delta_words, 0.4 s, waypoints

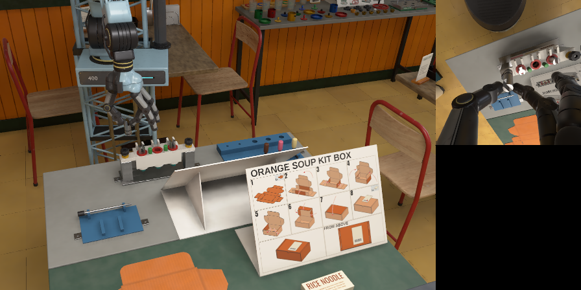R -275 759 1286, -1 100 -7, 100 1 -4, 15, tips 0 -21 175, 30 95 176, 0 17 178, -30 96 176. Base. Camera 1786, 2 55 83, 100 -3 0

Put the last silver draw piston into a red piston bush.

R right 62 down 10 away 8 tipnear 6 cw 11 tipleft 1 close 14t500510496i500500500m500483493r500500500 B500500500
